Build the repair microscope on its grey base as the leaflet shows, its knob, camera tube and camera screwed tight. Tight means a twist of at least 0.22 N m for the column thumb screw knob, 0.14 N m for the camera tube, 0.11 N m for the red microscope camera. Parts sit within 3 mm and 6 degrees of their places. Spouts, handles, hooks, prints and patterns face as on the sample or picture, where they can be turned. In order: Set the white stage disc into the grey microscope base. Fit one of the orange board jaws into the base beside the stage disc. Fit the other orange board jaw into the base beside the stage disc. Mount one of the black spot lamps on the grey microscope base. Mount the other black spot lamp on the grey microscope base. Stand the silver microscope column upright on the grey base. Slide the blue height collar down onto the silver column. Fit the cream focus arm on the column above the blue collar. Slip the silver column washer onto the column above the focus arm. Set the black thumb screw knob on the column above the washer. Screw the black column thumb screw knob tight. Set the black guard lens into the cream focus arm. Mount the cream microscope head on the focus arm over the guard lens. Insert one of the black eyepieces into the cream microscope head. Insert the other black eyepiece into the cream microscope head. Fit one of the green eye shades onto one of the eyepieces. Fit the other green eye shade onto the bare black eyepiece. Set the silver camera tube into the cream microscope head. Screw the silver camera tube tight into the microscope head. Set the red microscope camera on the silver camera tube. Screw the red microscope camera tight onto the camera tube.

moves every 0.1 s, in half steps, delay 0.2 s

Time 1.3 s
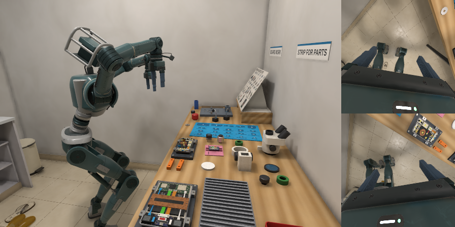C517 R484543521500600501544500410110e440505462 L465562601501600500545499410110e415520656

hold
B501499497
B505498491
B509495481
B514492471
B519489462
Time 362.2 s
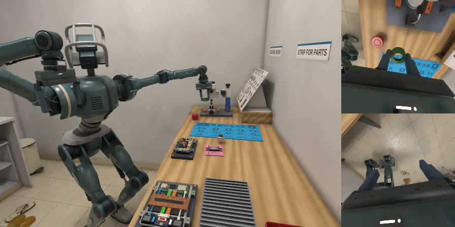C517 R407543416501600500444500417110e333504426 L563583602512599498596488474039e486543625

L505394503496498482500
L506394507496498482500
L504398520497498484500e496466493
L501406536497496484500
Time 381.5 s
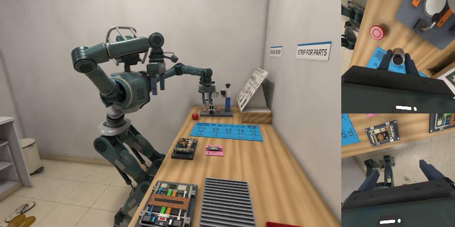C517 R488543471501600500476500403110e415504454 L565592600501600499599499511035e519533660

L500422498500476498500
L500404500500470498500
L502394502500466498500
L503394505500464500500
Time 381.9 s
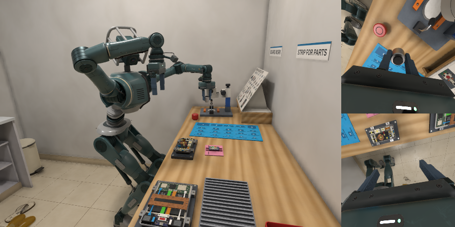C517 R488543471501600500476500403110e415504454 L565583600501600499598499521035e518530660

L510398518500464500500
L518406535500466498500e484458491
L526426558500466498500
L534448577500464498500
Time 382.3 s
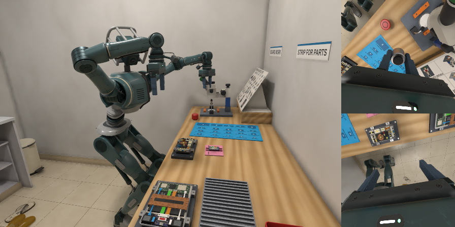C517 R488543471501600500476500403110e415504454 L566561602502600499589498545035e516521657

L543472589500464500500
L544488593500466498500
L544498595500466498500
L541500589500468498500
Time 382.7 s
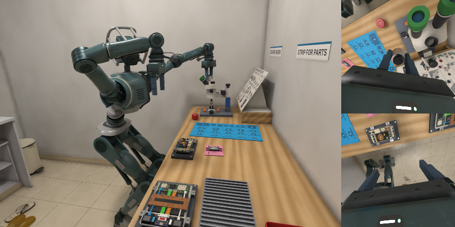C517 R488543471501600500476500403110e415505454 L572549616503600499575498567035e513517659

L533500569500476498500
L522500545502484498500
L511498522502490500500
L506500511
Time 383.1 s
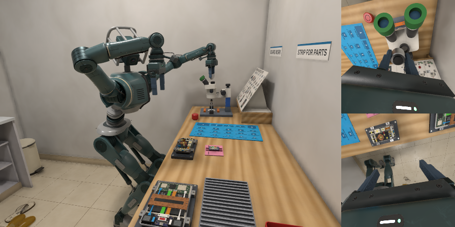C517 R488543471501600500476500403110e415505454 L580548635504600499558499581035e512519661

L503500505500498500500
hold
hold
hold
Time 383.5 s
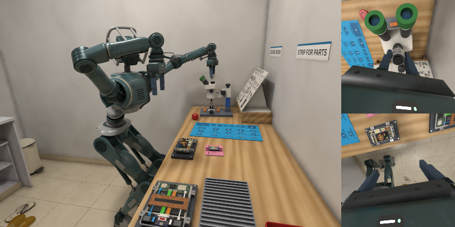C517 R488543471501600500476500403110e415505454 L582548638504600500554498584035e513519660

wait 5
L502500500
hold
hold
hold
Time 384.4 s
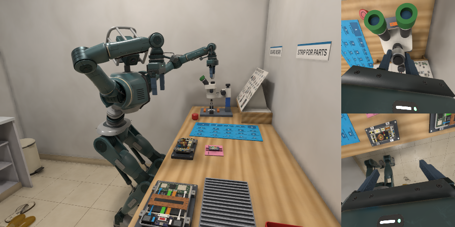C517 R488543471501600500476500403110e415505454 L582548638504600500554498584035e513519660

L502512498
L502522498
L502522498
L502514500
L502510498
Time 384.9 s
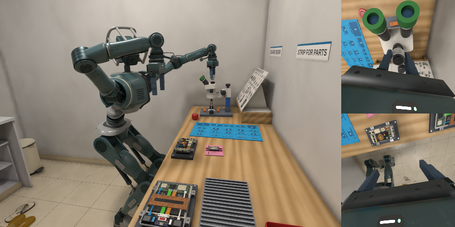C517 R488543471501600500476500403110e415505454 L583551638504600500554498584035e513520661

L500508500
L500508500
L500508500
L500510500
